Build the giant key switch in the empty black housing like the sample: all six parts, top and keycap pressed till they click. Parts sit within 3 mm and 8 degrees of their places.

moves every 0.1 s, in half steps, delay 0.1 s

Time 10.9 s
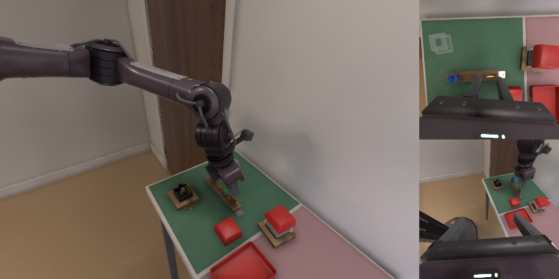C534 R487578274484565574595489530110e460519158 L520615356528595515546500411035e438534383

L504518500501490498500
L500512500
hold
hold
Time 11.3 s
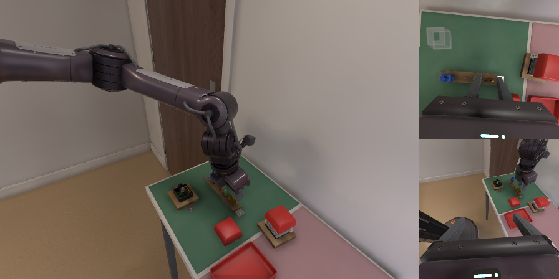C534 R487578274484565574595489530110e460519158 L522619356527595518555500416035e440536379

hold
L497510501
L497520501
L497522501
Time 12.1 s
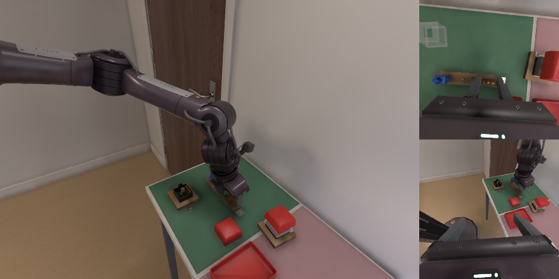C534 R487578274484565574595489530110e460519158 L522624356527595518554500416035e440538378

L497498501498500499487
hold
L497500501500500500500
hold
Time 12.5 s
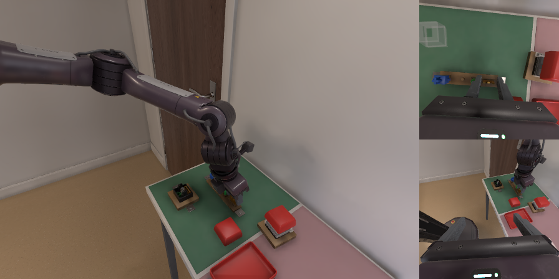C534 R487578274484565574595489530110e460519158 L522624356527595517554500416031e440538379

hold
hold
L496500500500500500495
hold
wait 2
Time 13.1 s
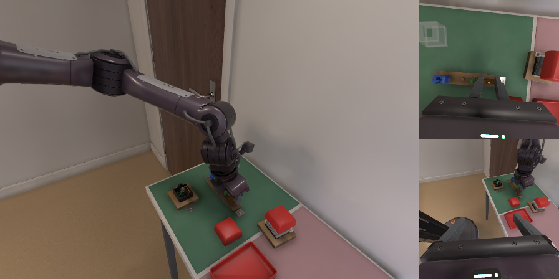C534 R487578274484565574595489530110e460519158 L522624355527595518554500416025e440538378

L496486503
L495470502
L486444504
L472430510
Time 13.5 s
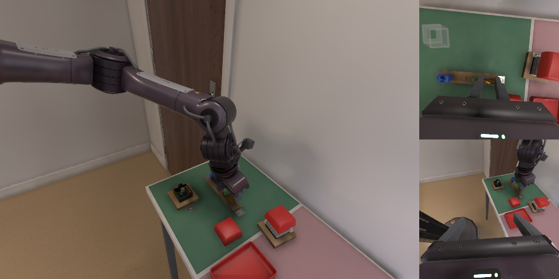C534 R487578274484565574595489530110e460519158 L521620355527595517554500416025e440537379

L439450519e465476542
L409478527e446470557
L394496530e430480560
L395500529e425494552
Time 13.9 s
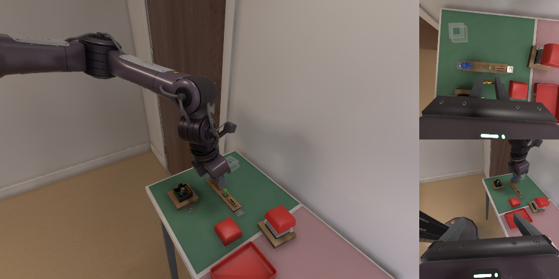C534 R487578274484565574595489530110e460519158 L507611359528594518554500416025e431531389

L403508526e428498543
L419512522
L452520512
L482526504
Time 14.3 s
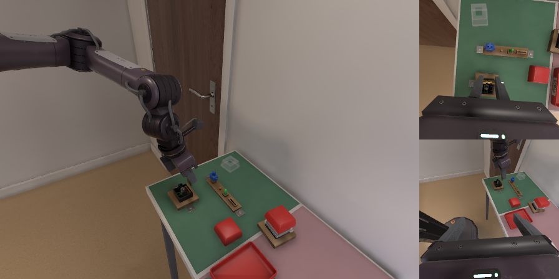C534 R486578275484565574595489530110e460520158 L487613364527595517554500416025e415530398

L496518500
hold
hold
L497498501
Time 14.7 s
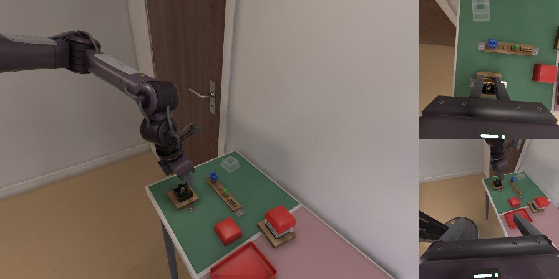C534 R487578275484565574595489530110e460520158 L487616364527595517554500416025e413531399

hold
L497504501
L498512499
L498518499
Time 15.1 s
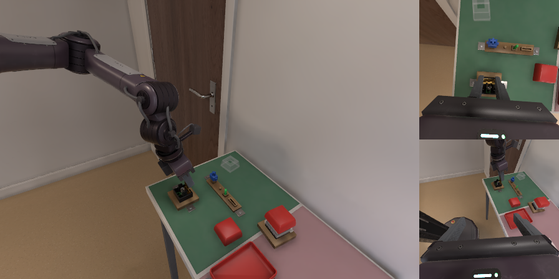C534 R487578275484565574595489530110e460520158 L487617365527595517554500416025e413532399

L498520499
L498516499
L496512500500500500510
L497506501500500500507
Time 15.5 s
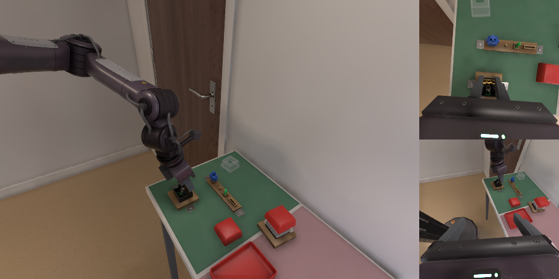C534 R487578274484565574595489530110e460520158 L487621364527595517554500416025e413533398

L497502501
hold
hold
hold
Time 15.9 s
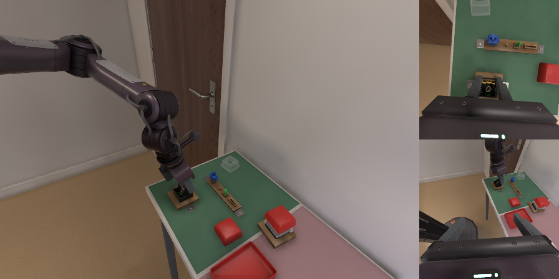C534 R487578275484565574595489530110e460520158 L487622364527595517554500416035e413534398

hold
hold
L498486499
L503472499500500500486
L520458497
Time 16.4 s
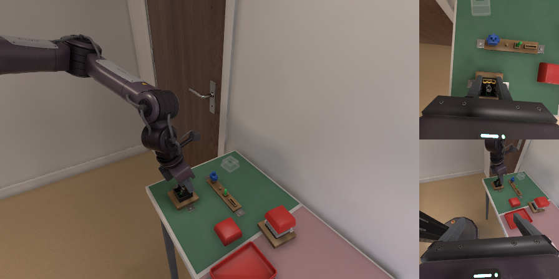C534 R487578275484565574595489530110e460520158 L487621364527595517554500416032e413533398

L544452495
L576470492
L594498491
L594514491499500502490
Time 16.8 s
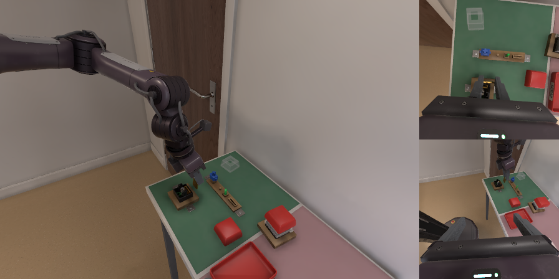C534 R486578275484565574595489530110e460520158 L496613364527595517554500416025e421531396

L582518493
L549522495
L517524498
L499514502
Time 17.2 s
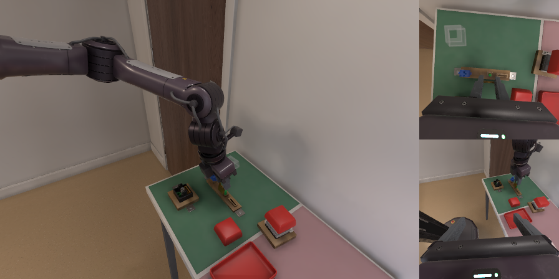C534 R487578274484565574595489530110e460519158 L514616362526595517554500416025e434533386

L496504503
hold
hold
L498508499
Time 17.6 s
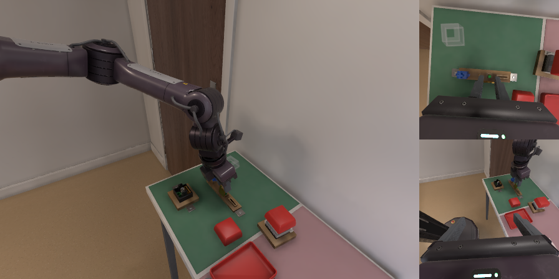C534 R486578275484565574595489530110e460519158 L514619362526595517554500416025e434534386

L498518499
L498522499
L497520501
L496518500
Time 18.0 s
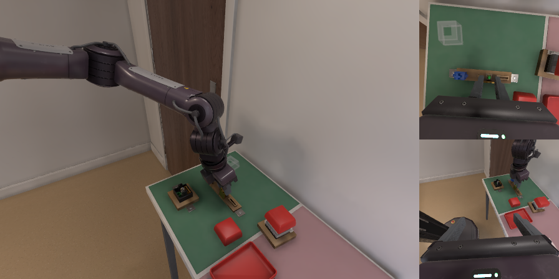C534 R487578274484565574595489530110e460519158 L515622362526595517555500416025e434536385

L494518499
hold
hold
hold
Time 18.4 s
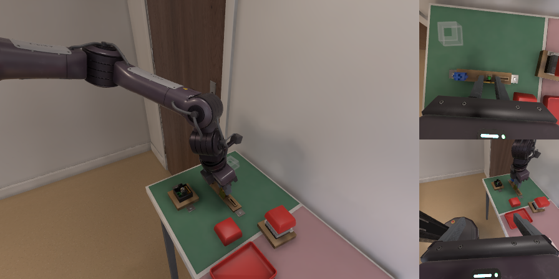C534 R486578274484565574595489530110e460520158 L515622362527595518555500416025e434536385

L492518498
hold
hold
hold
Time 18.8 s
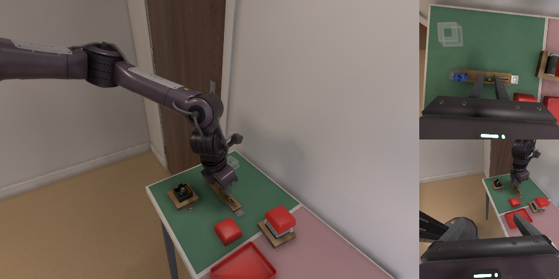C534 R486578274484565574595489530110e460520158 L515622362527595518555500416025e434536385

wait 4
L495508497499500502500
L496494500500500500500
L496464500e502478505
L490436501502500497500
L457444504505500491500
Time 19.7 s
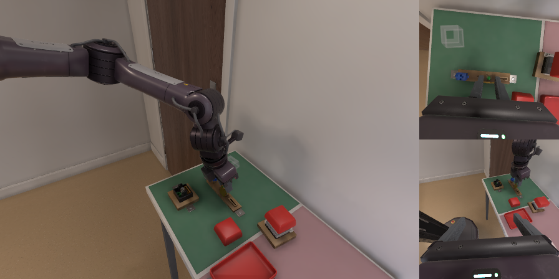C534 R487578275484565574595489530110e460520158 L515617362528594518555500416025e434534386

L425466507509500484500
L410484510511500481500
L408494509512500482500
L416500506511500483500
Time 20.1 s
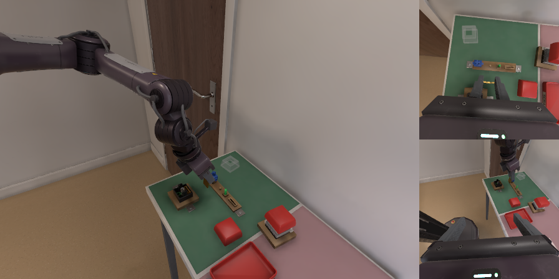C534 R486578274484565574595489530110e460519158 L499611363539589525555500416025e422531395

L429504504508500486500
L455512503505500491500
L481518501
L493514501503500499500
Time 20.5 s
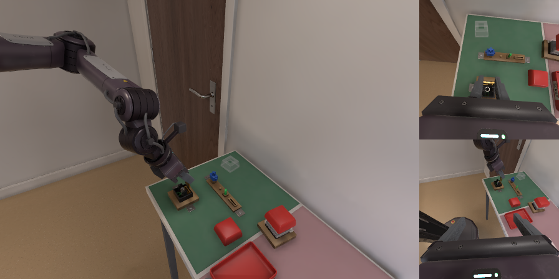C534 R486578275484565574595489530110e460520158 L487612364546584530554500416025e409532400

hold
L498498499500500500500
L498498499
hold
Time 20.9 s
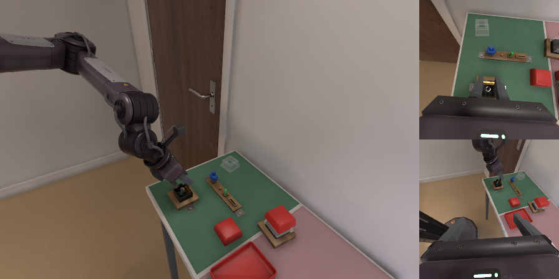C534 R487578275484565574595489530110e460520158 L487614364546583530555500416025e409533400

L498506499499500502500
L500514500
L500518500497500501500
L497518501
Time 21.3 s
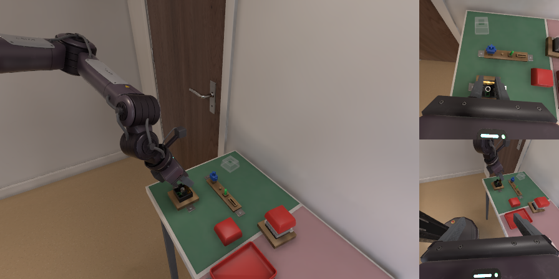C534 R487578274484565574595489530110e460520158 L487615364545584530555500416025e409533400

L497514501
L498512499500500500510
L498508499500500500507
hold
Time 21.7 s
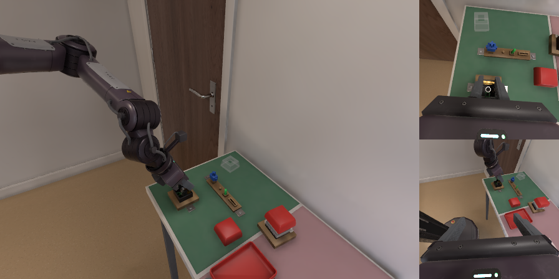C534 R487578275484565574595489530110e460520158 L487619364545584529555500416025e409534400

hold
hold
hold
hold
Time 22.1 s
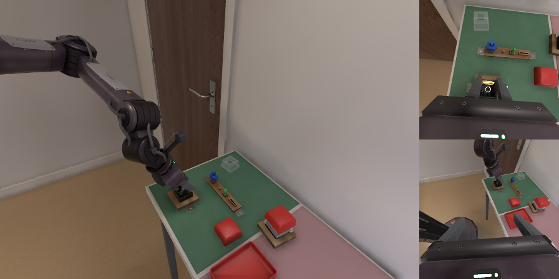C534 R487578275484565574595489530110e460520158 L487619364545584529555500416032e409534400

hold
hold
hold
hold
hold
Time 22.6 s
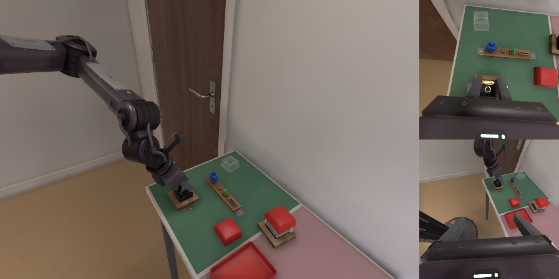C534 R487578275484565574595489530110e460520158 L487619364545584529555500416032e409534400

hold
hold
hold
hold
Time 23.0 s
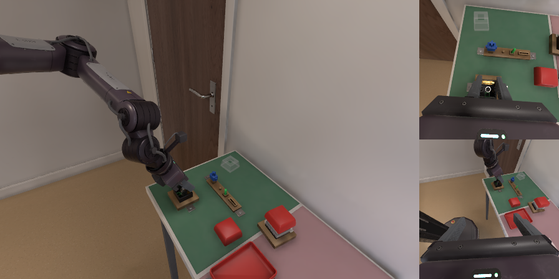C534 R487578275484565574595489530110e460520158 L487619364545584529555500416032e409534400

hold
hold
L497486501
L503474499
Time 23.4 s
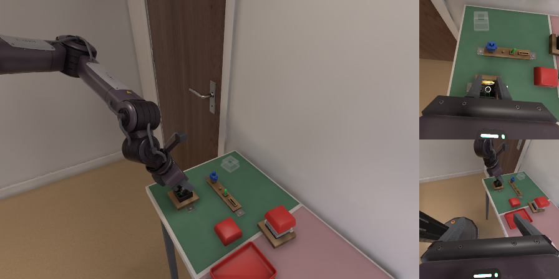C534 R487578275484565574595489530110e460520158 L487619364545584529555500416032e409534400

L526466498497500505500e533486491
L553468495493500512486e558482482
L577482493490500517500e576490467
L590504490488500521500
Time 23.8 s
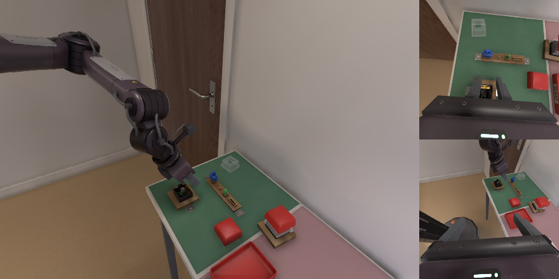C534 R486578275484565574595489530110e460520158 L493613364542587527555500416032e415532398

L588514489487500520500
L576518492489500517500
L543522496494500510500
L516522500
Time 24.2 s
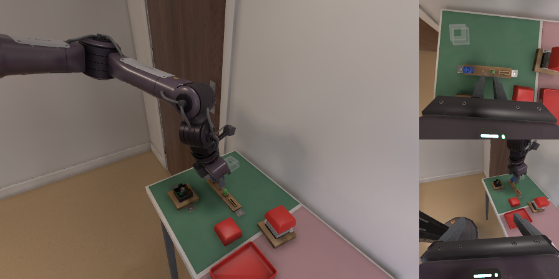C534 R487578275484565574595489530110e460520158 L512616362528594518555500416018e432532388

L501514503
hold
hold
L497500501
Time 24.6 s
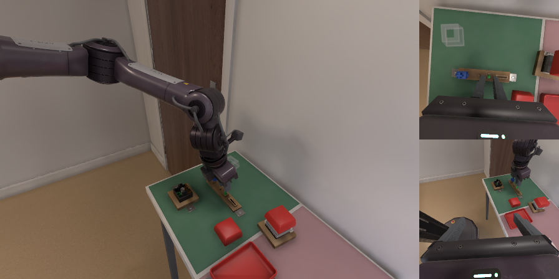C534 R486578274484565574595489530110e460519158 L515619362526595518555500416018e434534386

hold
hold
L497510501498500499500
L497520501
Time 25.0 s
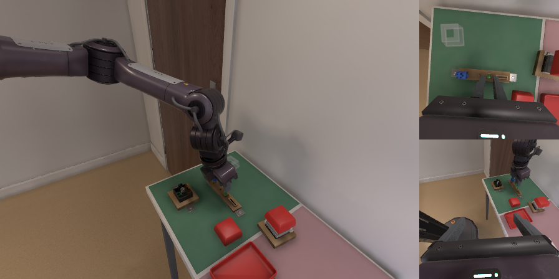C534 R487578274484565574595489530110e460519158 L515619362526595518555500416018e434534386

L497524501
L497520501
L497510501
hold
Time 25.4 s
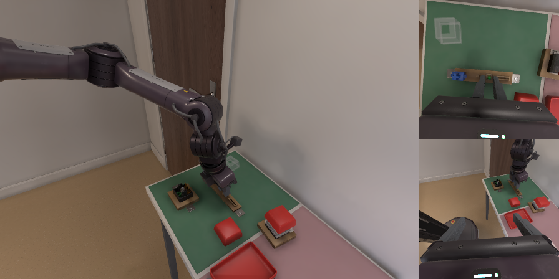C534 R487578274484565574595489530110e460519158 L515625362526595517555500416018e434536385

hold
L497500501500500500489
hold
hold
hold
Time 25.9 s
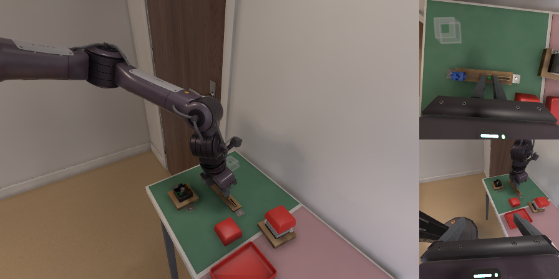C534 R487578274484565574595489530110e460519158 L515625362526595517555500416009e434536385

hold
hold
L497498501500500500497
hold
hold
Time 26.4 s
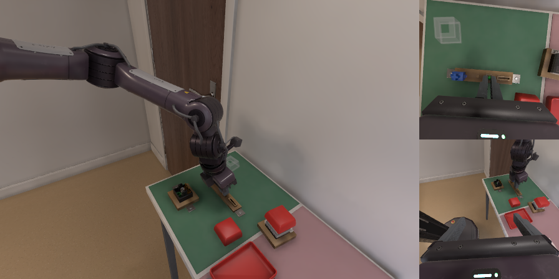C534 R487578274484565574595489530110e460519158 L515625362526595517555500416006e434536385

L497486501500500500507
L496470500
L485446498
L469432499
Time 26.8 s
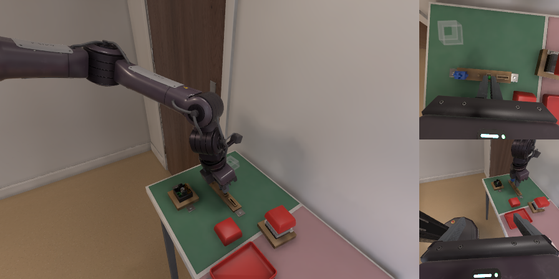C534 R487578274484565574595489530110e460519158 L514620362526595517555500416006e434535386

L435450498
L406480496e448490540
L393496495e446478539
L392500493e446478536
